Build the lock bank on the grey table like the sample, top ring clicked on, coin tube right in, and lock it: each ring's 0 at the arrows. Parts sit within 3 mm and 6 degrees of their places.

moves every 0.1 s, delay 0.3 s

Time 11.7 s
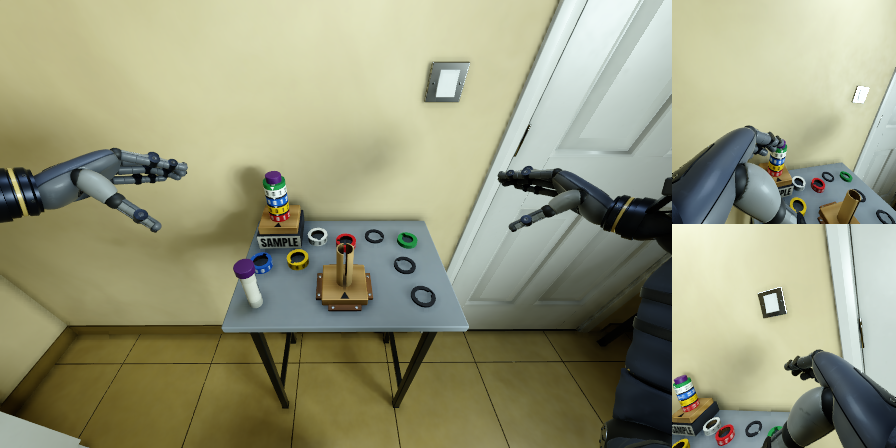C540 R586572353420552532513464592096t515488623i521606624m504606625r487607622l472604602e607617264 L435557334578560518501527404096t515512623i521394624m504394625r487393622l472396602e373590248

hold
R500498500 L500498500
R500493500e500493500 L500493500e500493500
R500486500e499486499 L500486500e500486499
R500480499e500480500 L500480499e500480500
R500475499e502478502 L500476499e499477502
R500475500e502478502 L500476500e499477502
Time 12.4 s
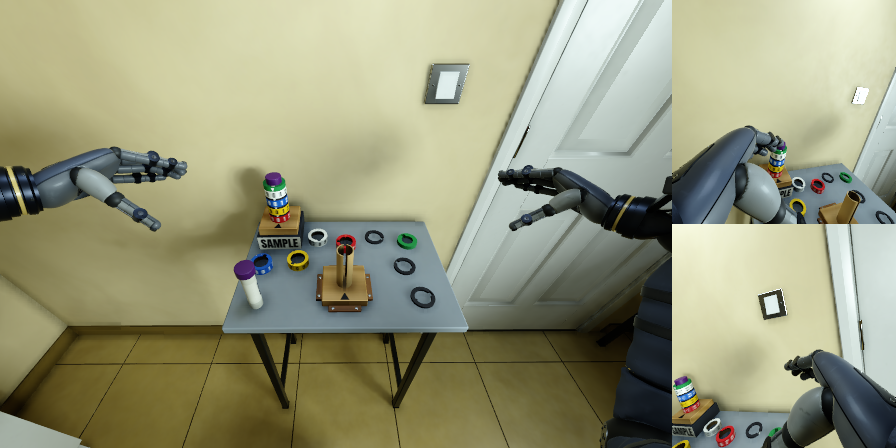C541 R586572353420552532513464592096t515488623i521606624m504606625r487607622l472604602e607616265 L435557334578560518501527404096t515512623i521394624m504394625r487393622l472396602e373590248

R500479500e501479500 L500479500e500479501
R500481500e500480499 L500480500e500481500
R500481500e499481500 L500480500e500481500
R500480500e499481500 L500480500e500480500
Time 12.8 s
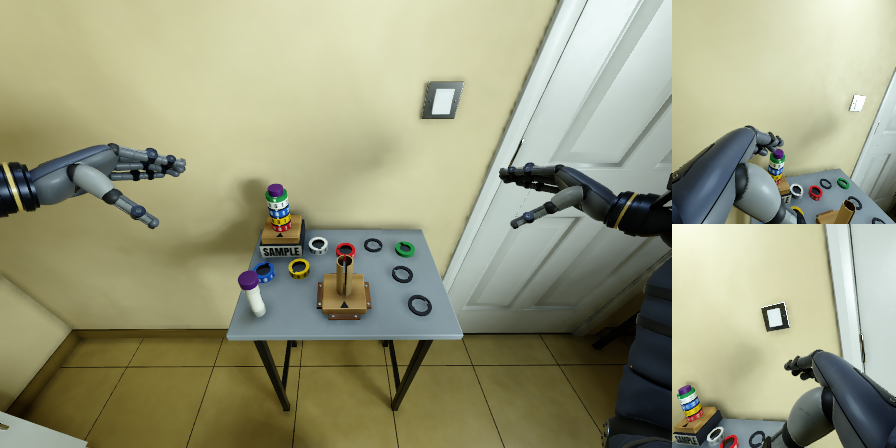C541 R586570352420552532513464592096t515488623i521606624m504606625r487607622l472604602e607617265 L435555334578560518501527404096t515512623i521394624m504394625r487393622l472396602e372590249

R500479500e500480500 L500480500e500480500
R500480500e500480500 L500480500e500480500
R500481500e500481500 L500481500e500481500
R500481500e500481500 L500481500e500481500
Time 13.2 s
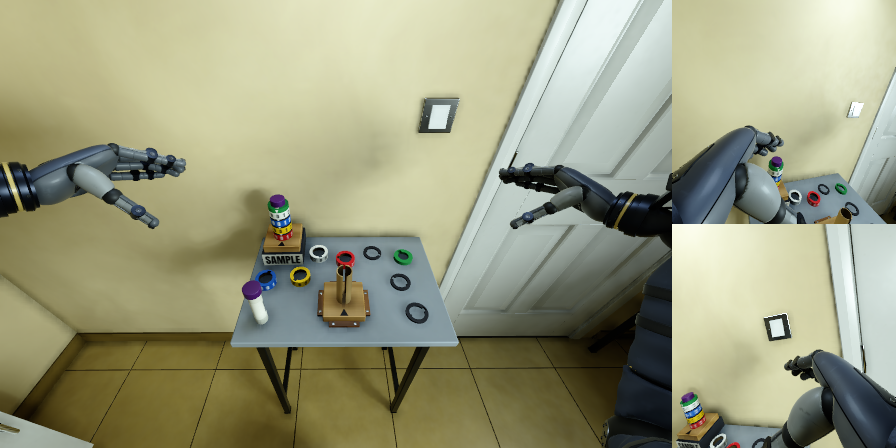C540 R586570353420552532513464592096t515488623i521606624m504606625r487607622l472604602e607617265 L435555334578560518501527404096t515512623i521394624m504394625r487393622l472396602e372590249

R500481500e500481499 L500481500e500481499
R500484500e498482498 L500484500e501482498
R500489499e497486497 L500489499e501487497
hold
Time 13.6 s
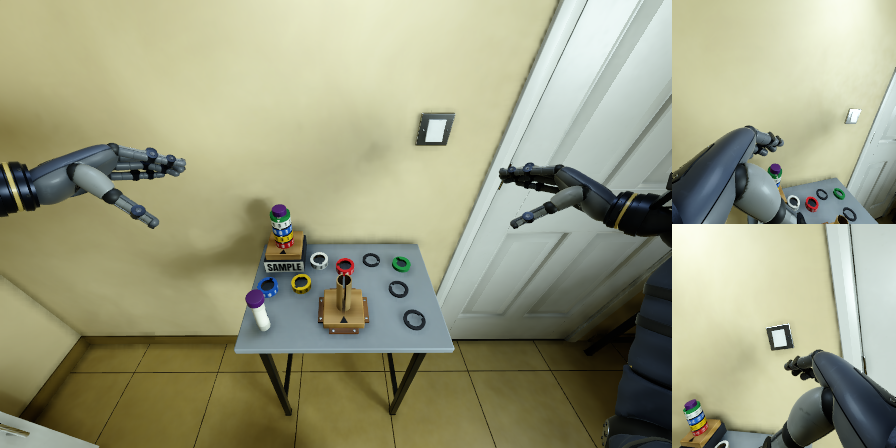C540 R586570353420552532513464592096t515488623i521606624m504606625r487607622l472604602e607617265 L435555334578560518501527404096t515512623i521394624m504394625r487393622l472396602e372590249

R500499500 L500499500
hold
hold
hold
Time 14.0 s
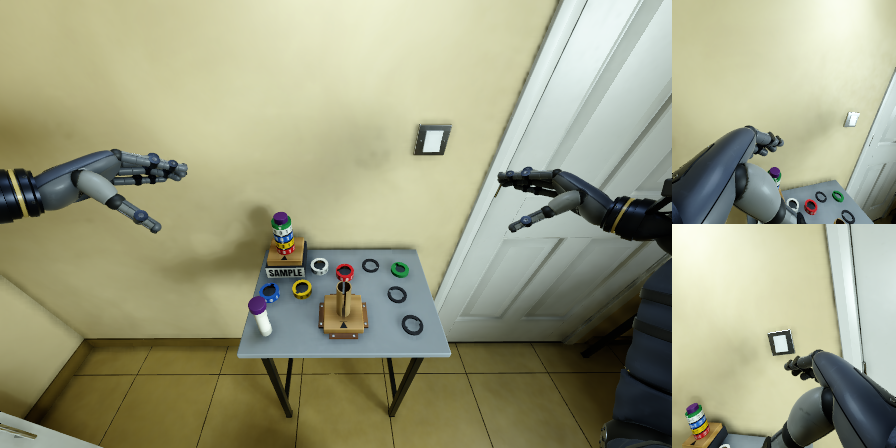C540 R586572352420552532513464592096t515488623i521606624m504606625r487607622l472604602e607617264 L435557334578560518501527404096t515512623i521394624m504394625r487393622l472396602e373590248

B501500500
B510500497
B524500492
B537500487
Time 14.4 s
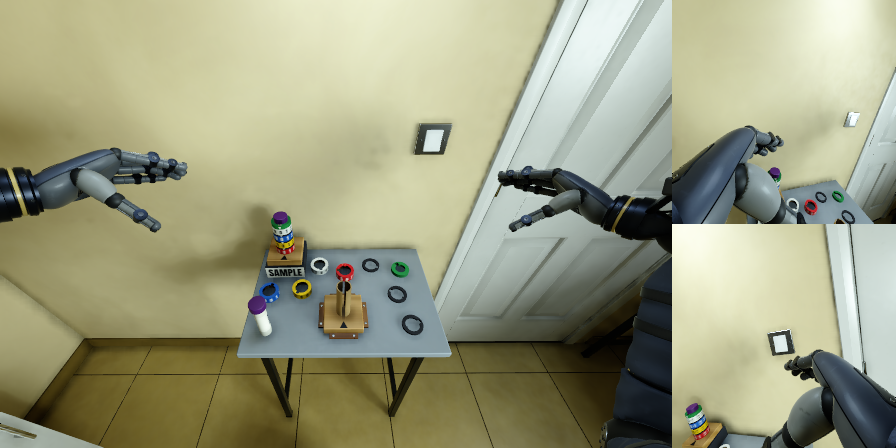C540 R586572352420552532513464592096t515488623i521606624m504606625r487607622l472604602e607617264 L435557334578560518501527404096t515512623i521394624m504394625r487393622l472396602e373590248

B544499485
B542499485
B532500490
B516500497
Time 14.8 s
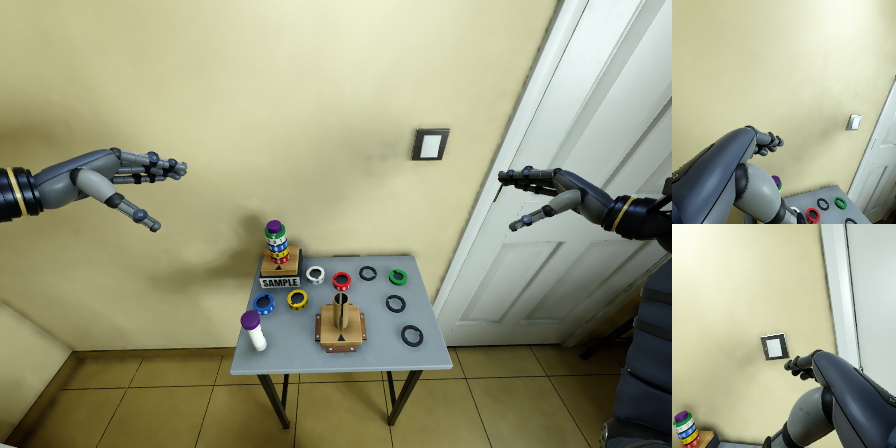C540 R586571353421552532513464592096t515488623i521606624m504606625r487607622l472604602e607617266 L435556334578560519501528404096t515512623i521394624m504394625r487393622l472396602e373590250

hold
hold
hold
hold
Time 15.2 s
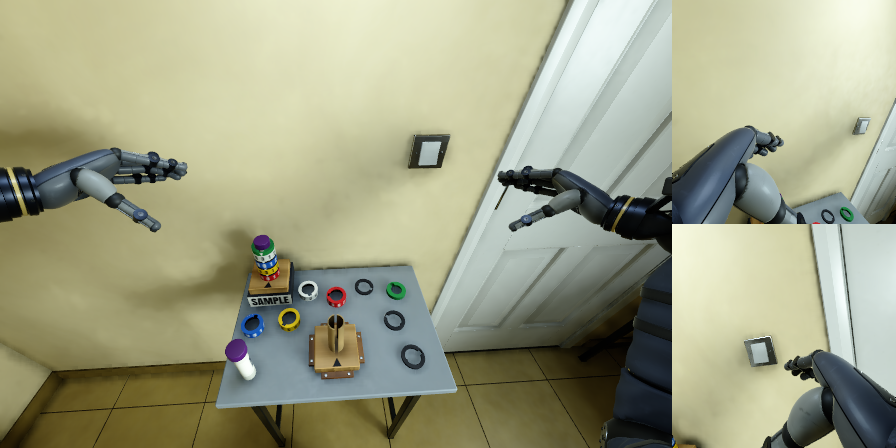C541 R586572352420552531513464593096t515488623i521606624m504606625r487607622l472604602e607616263 L435557334578560518501527404096t515512623i521394624m504394625r487393622l472396602e373590247

hold
hold
hold
hold
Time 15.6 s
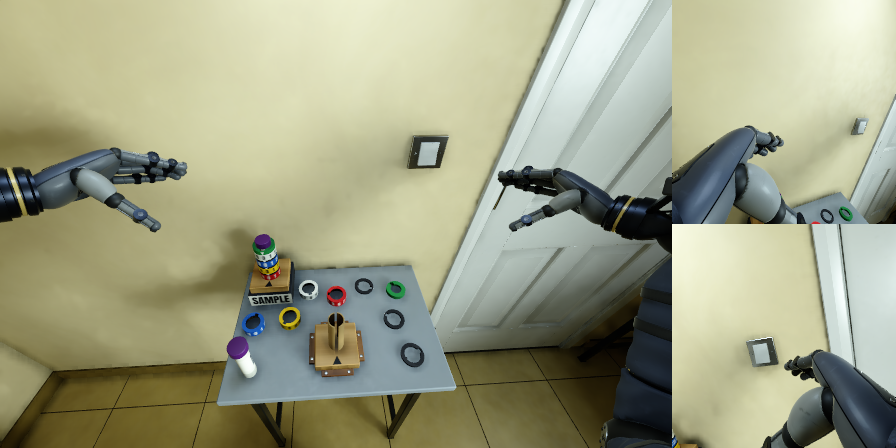C541 R586572352420552532513464592096t515488623i521606624m504606625r487607622l472604602e607617264 L435557334578560518501527404096t515512623i521394624m504394625r487393622l472396602e373590248

hold
R493519492496497496500 L501522495497501504500
R486538482491494492500 L502544488494501508500
R484543477490493490500 L502550485493501509500
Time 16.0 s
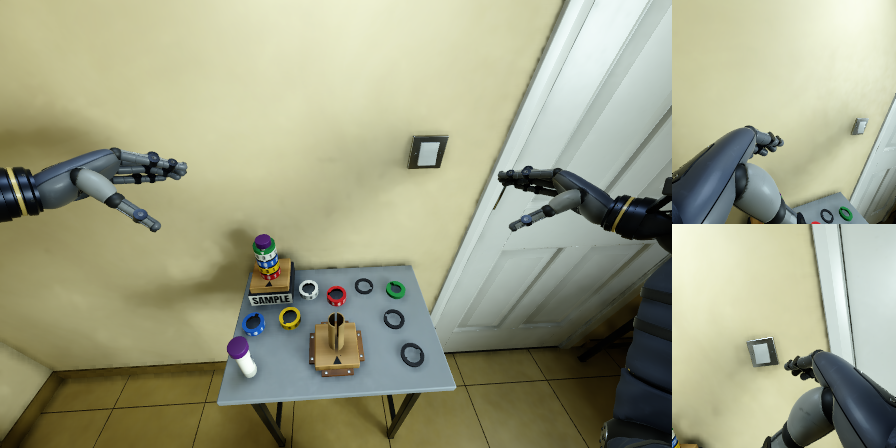C540 R586572353420552532513464592096t515488623i521606624m504606625r487607622l472604602e607617265 L435557334578560518501528404096t515512623i521394624m504394625r487393622l472396602e373590248

R484542477491493489500 L502548485494502509500
R484543479491492489500 L503549486494503509500
R484544480491492489500 L503550487494503510500
R484544479492492488500 L503551487494503510500
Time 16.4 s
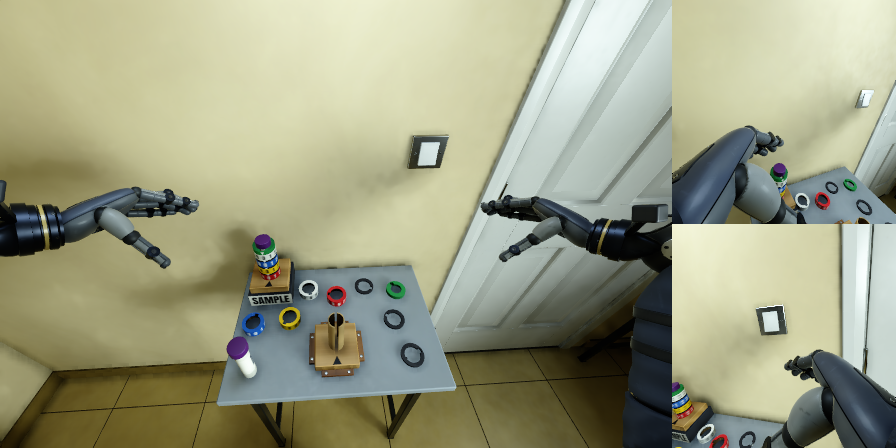C540 R581588344425564518502474597096t515488623i521606624m504606625r487607622l472604602e607619257 L435575329571569512497519402096t515512623i521394624m504394625r487393622l472396602e373593241

R483543478492491487500e499504482 L502550486494503510500
R483542478493491487500 L502549486494503510500
R484541480494491488500 L503547487494503510500
R488531486495493491500 L502535491496503507500
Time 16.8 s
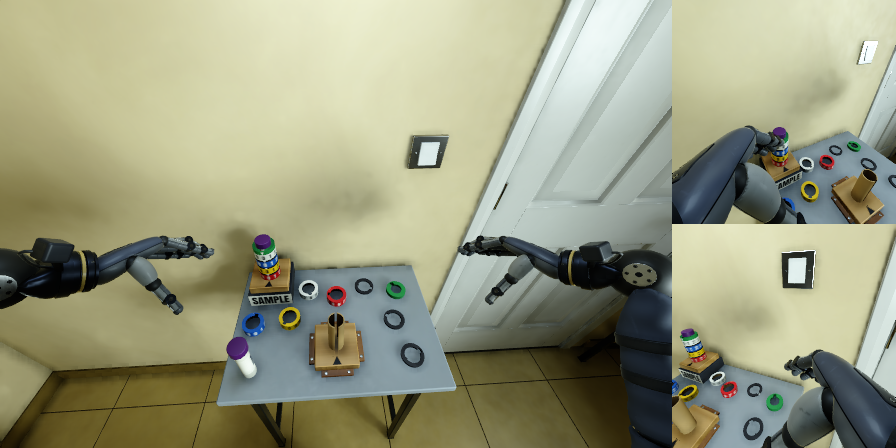C541 R574608334437578501486488598096t515488623i521606624m504606625r487607622l472604602e608621247 L436598322561579502491509401096t515512623i521394624m504394625r487393622l472396602e374597232

R493517492497496495500 L501520495498502504500
R497507496499498498500 L501509497
L500502499
hold
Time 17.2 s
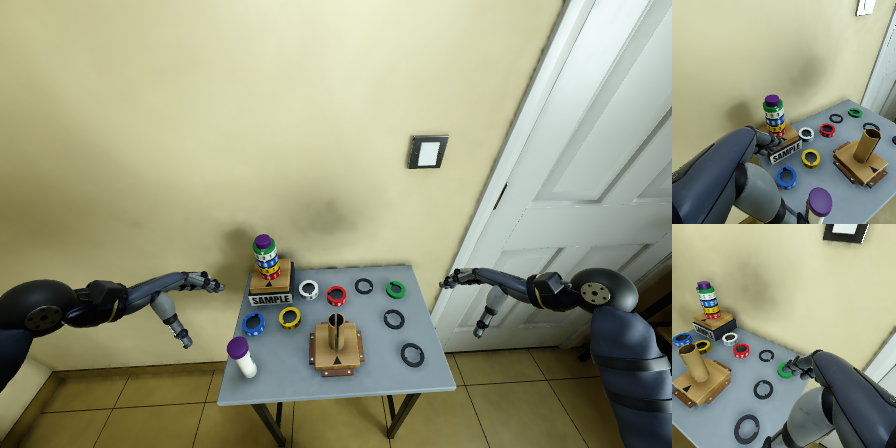C540 R568624326451586487474499597096t515488623i521606624m504606625r487607622l472604602e607622241 L437616317551586493486501401096t515512623i521394624m504394625r487393622l472396602e375598227

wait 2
R500500500 Li499500500m500507500r500502500
Li497500500m500533494r500520501l501508504
Li495500500m501555473r501551487l503537506
Lm502549457r502561457l507561486
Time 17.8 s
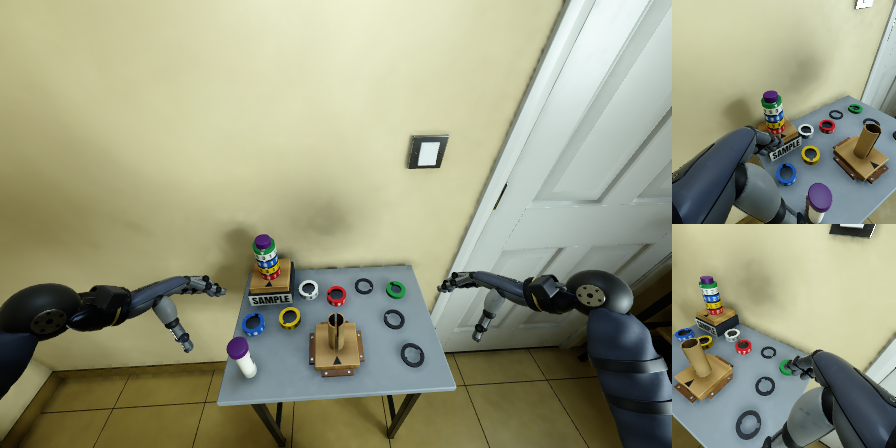C541 R568625325452586486473500596096t515488623i521606624m504606625r487607622l472604602e607622240 L437617317550586493485500401096t515512623i521394624m504394625r487393622l472396602e375598227

Li497500500m502525462r502539448l506551460
Lm501507480r502513465l504524457
Lm500502493r501501488l500503472
Lm500501495l500500492
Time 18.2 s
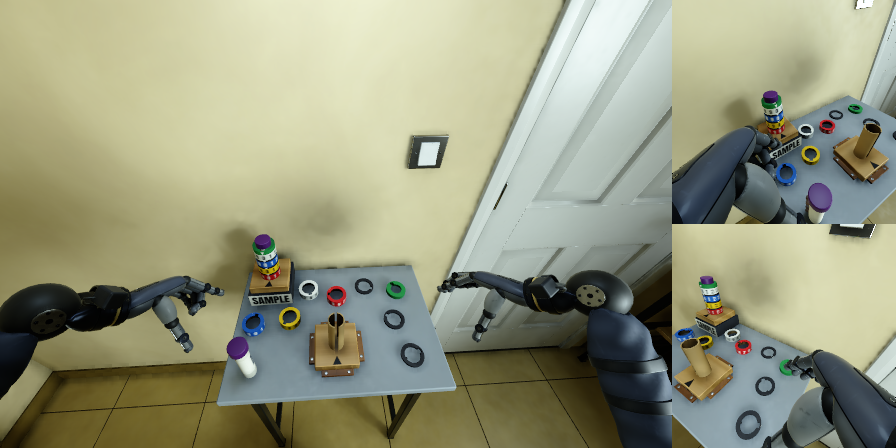C540 R568625325452586486473500596096t515488623i521606624m504606625r487607622l472604602e607622240 L437617317550586493485500401075t515512623i517396624m505449598r489448605l475438606e375598227

Lm500500496r500499496l500499496
Ri499500500m500493500r500499500
Ri497500500m500467494r500480501l501492504 Lr500500498l500500498
Ri495500500m501445473r501448487l503463506
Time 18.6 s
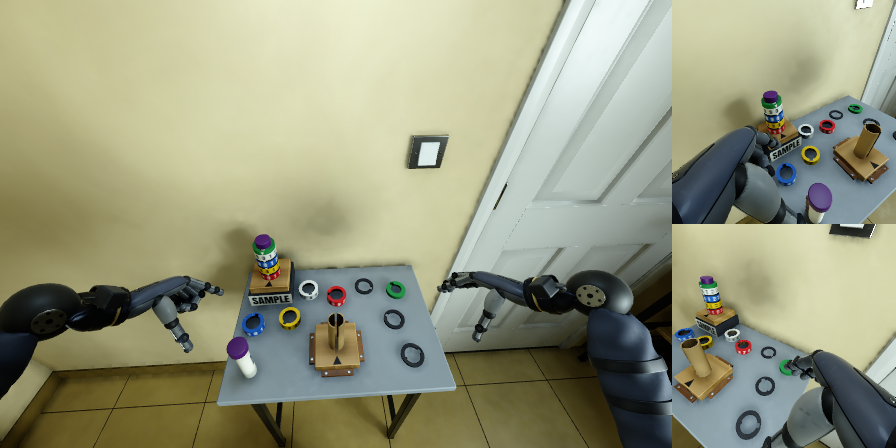C540 R568625325452586486473500596096t515488623i521606624m504606625r487607622l472604602e607622240 L437617317550586493485500401072t515512623i515395624m506457576r490460569l479462562e375598227

Rm502451457r502438457l507439486
Ri497500500m502475462r502461448l506449460
Rm501493480r501488463l504476457
Rm500498493r501499488l500497472
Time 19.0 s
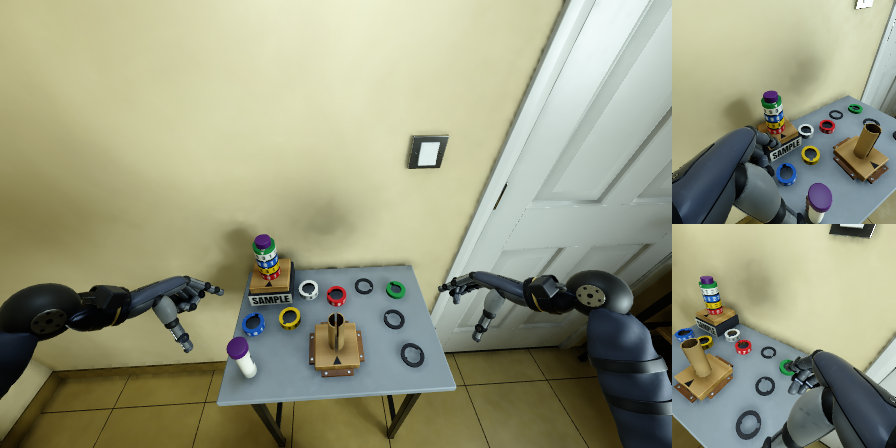C540 R568625325452586486473500596084t515488623i518605624m504569616r488579621l473589608e607622240 L437617317550586493485500401072t515512623i515395624m506456574r490460567l478461560e375598227

Rm500499495r500500498l500500492
R498501501t500504501i500492501r500500497l500501496
R487507508500504500500t500512501i500491501
R474513515499509501500t500513501i500492501
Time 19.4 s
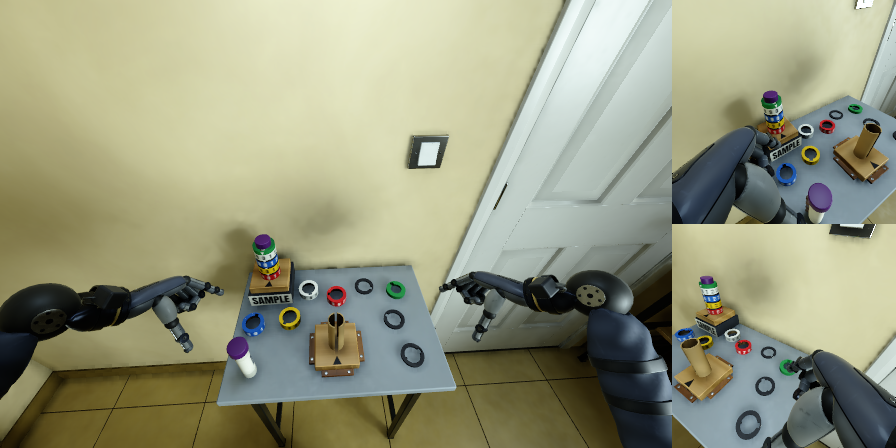C540 R568625325452586486473500596072t515488623i515605624m506543578r490540569l478539562e607622240 L437617317550586493485500401072t515512623i515395624m506456574r490460567l478461560e375598227

R466517520499511502500t500506500i500494500
R462519522500512502500t500502500i500498500e468519508
R461520522501513502500t500507501i500492501m500500499r500501499l501500499
R461519522501514503500t500501500i500498500r500501500l501500500
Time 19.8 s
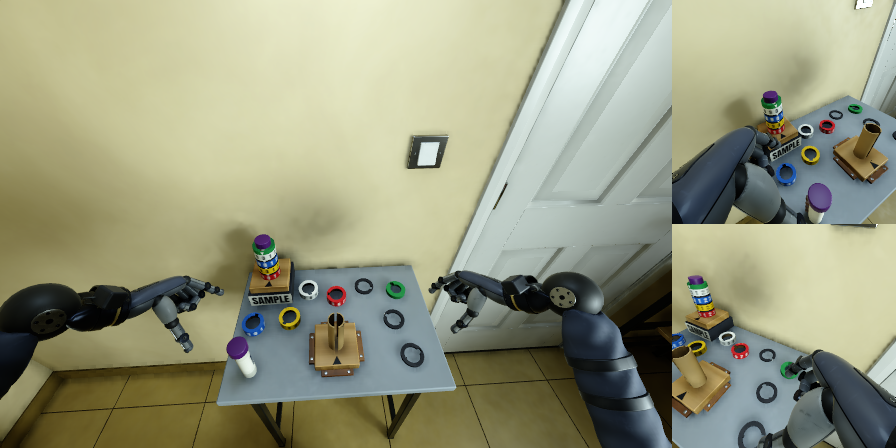C540 R560629330450586490481501598054t515500624i515595625m506543575r490540566l478539560e604625242 L437617317550586493485500401072t515512623i515395624m506456574r490460567l478461560e375598227

R461519522500514503500t500506500i500493500r500500499l500500499
R461520522500513502500t500499500i500502500r500500501l500499500
R461520522501513502500i500503500m500500501e464509507
R460520522501513502500e477504509
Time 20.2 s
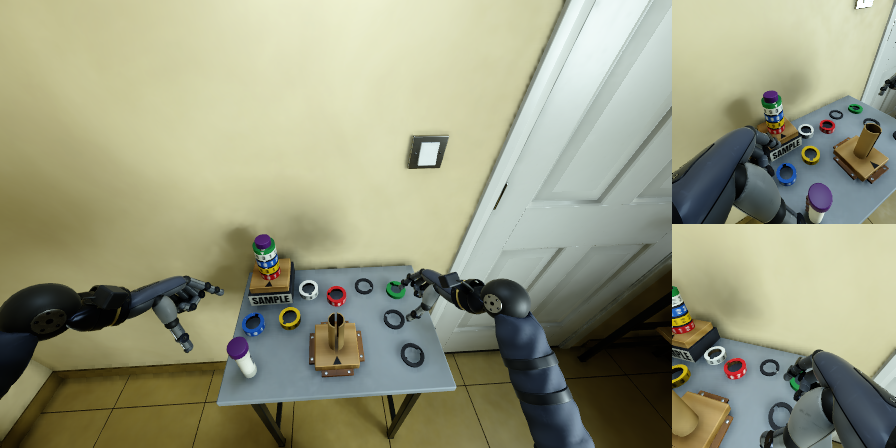C540 R542638340445584500501500600048t515503625i515589626m506543574r490540566l479540559e589632245 L437617317550586493485500401072t515512623i515395624m506456574r490460567l478461560e375598227

R461520522501513502500e486501513
R462520522501513502500e486500517
R461521522501513502500e484499519
R462520521501513502500e482497520
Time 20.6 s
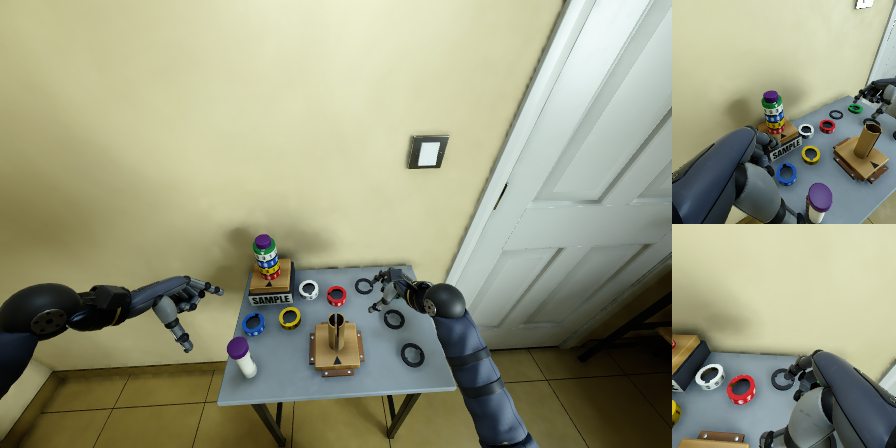C540 R525646351444582511520500598049t515503625i515591626m506543575r490540567l479539559e575636249 L437617317550586493485500401072t515512623i515395624m506456574r490460567l478461560e375598227

R467517517501511502500e484496519
R475513513501509502500e489496517
R488507507e494498510
R497502502e498499503
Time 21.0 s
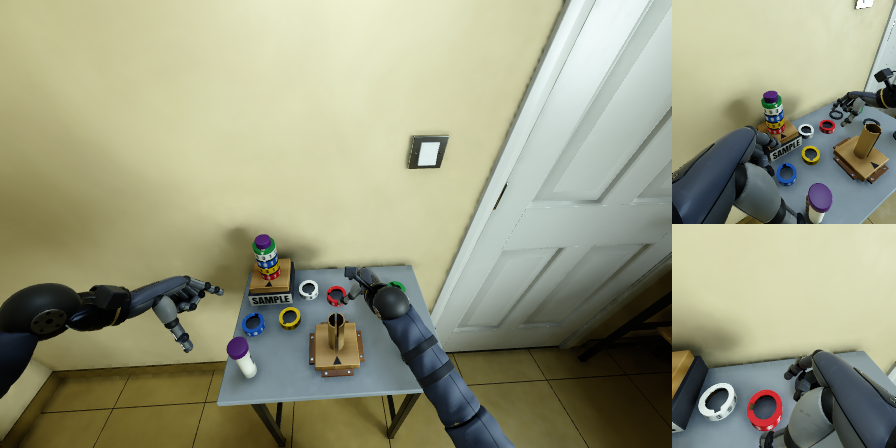C541 R508655360444580523538500592050t515503625i515591625m506543575r490540567l479539559e568635258 L437617317550586493485500401072t515512623i515395624m506456574r490460567l478461560e375598227

R500500500
hold
R500501500
R500509500e505500502
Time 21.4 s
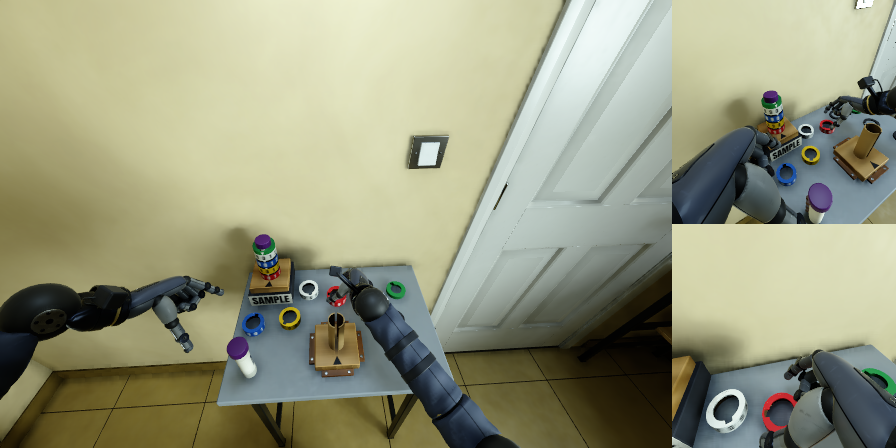C541 R503658363445579527544500590050t515503625i515591625m506543575r490540567l479539559e564634262 L437617317550586493485500401072t515512623i515395624m506456574r490460567l478461560e375598227

R501517499500501500500e510498504
R502519500e512497505
R500516500e511496506
R500512500e509497506
R500507500e506497504
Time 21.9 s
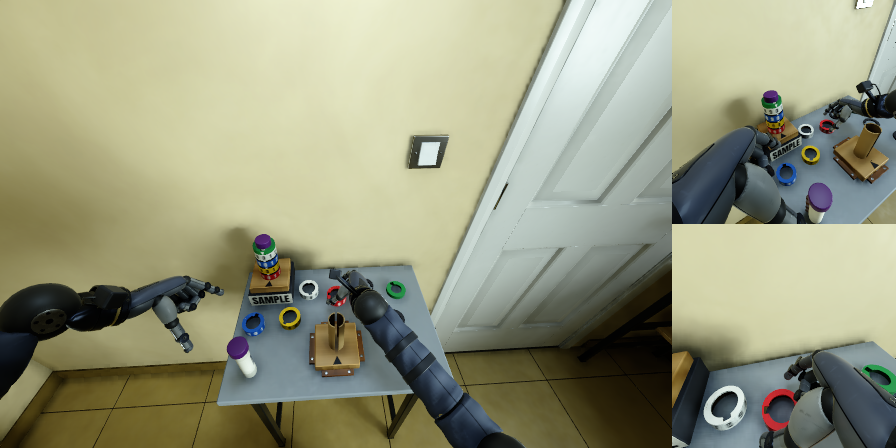C541 R503661363445579527544500590050t515503625i515591625m506543575r490540567l479539559e567634263 L437617317550586493485500401072t515512623i515395624m506456574r490460567l478461560e375598227

Re504498502
hold
hold
R500500500
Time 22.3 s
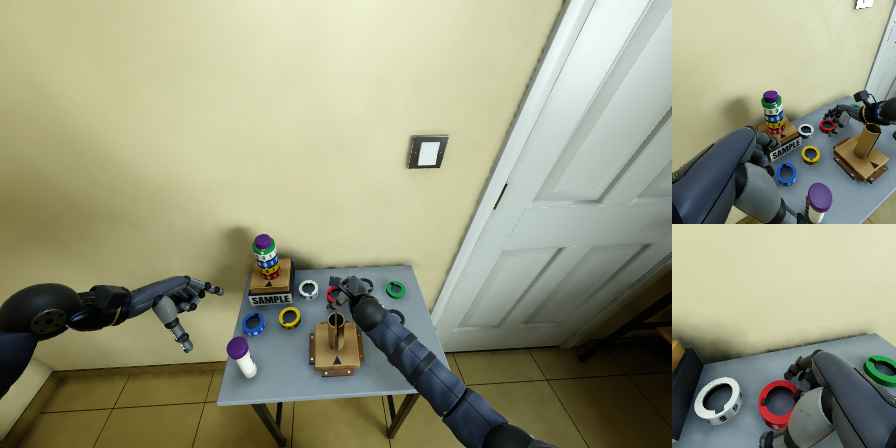C541 R503667363445579527545500590050t515503625i515591625m506543575r490540567l479539559e570632266 L437617317550586493485500401072t515512623i515395624m506456574r490460567l478461560e375598227

Rt500502500i500496500
Rt500509500i500488500
Rt500509500
Rt500509500i500489500
Rt500498500i500495500
Rt500501500m500500499r500500499
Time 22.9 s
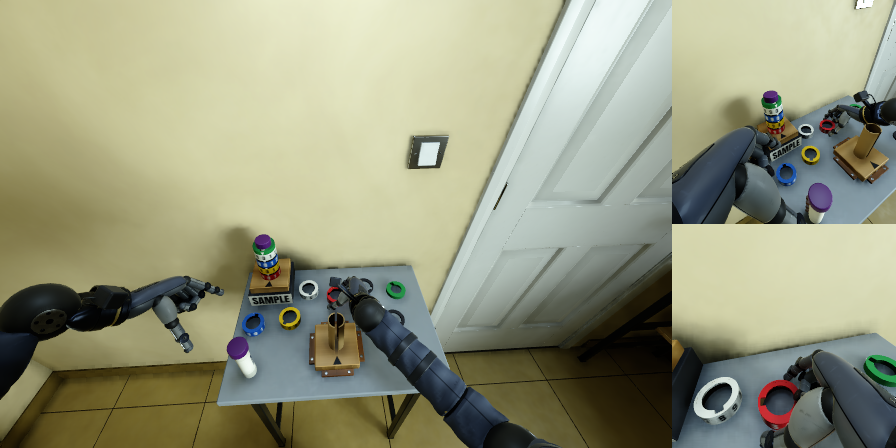C540 R503667363445579527544500590047t515504625i515589626m506543575r490540567l479539559e571632266 L437617317550586493485500401072t515512623i515395624m506456574r490460567l478461560e375598227

Rt500507499i501493499m500500497r500500497l500501498
Rt500512499i501491499l501500497
R500499500m500500497r500500497l501501497
R500494500t501513499i501488499m500500497r500500497l501501497
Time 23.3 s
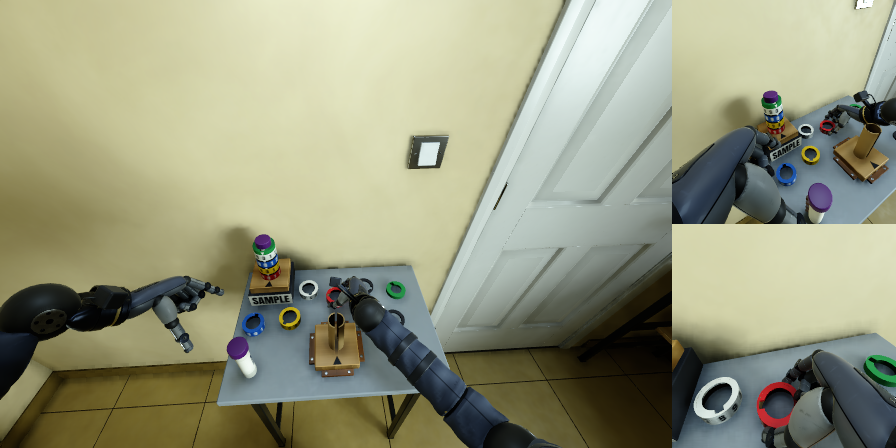C540 R503667363445579527544500590038t515508625i515579626m506543575r490540567l479539559e571632266 L437617317550586493485500401072t515512623i515395624m506456574r490460567l478461560e375598227

R500488499500499500500i501488498m500500497r500500497
R501485498500494499500m500500497r500500497l500500498
R501483496500488499500m500500497r500500497l500500498
R501481494500484499500
